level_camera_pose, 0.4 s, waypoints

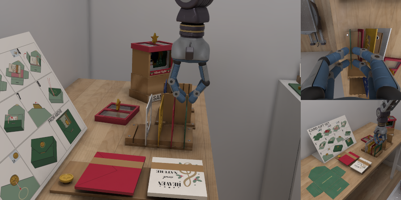R 103 255 838, 0 100 1, -99 0 12, 6, tips 18 -11 146, 18 11 146, -18 11 146, -18 -11 146. Camera 383, 1 31 95, 100 -4 0
R526564460500600501401500512006t500500500i500500500m500500500r500500500

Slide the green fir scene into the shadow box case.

R526569458500600500401500512006t500501500r500501500
